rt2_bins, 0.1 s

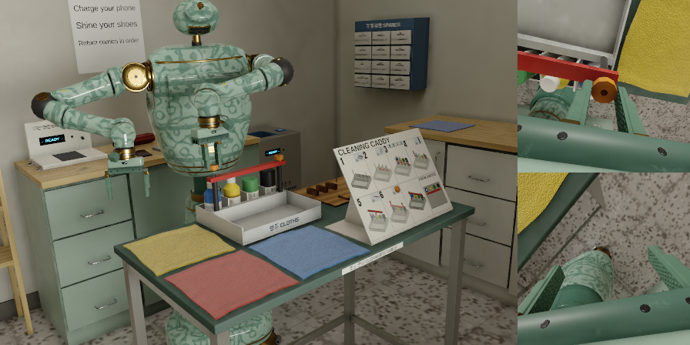R 273 -333 114, 16 -4 -99, -29 -96 0, 110. L 422 -80 216, 1 1 -100, 26 -97 0, 30. Base. Camera 1879 -486 610, -90 35 -27, 37 93 -5

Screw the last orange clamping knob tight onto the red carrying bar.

0 128 128 128 128 128 128 0 128 128 127 128 128 128 208 128 128 128
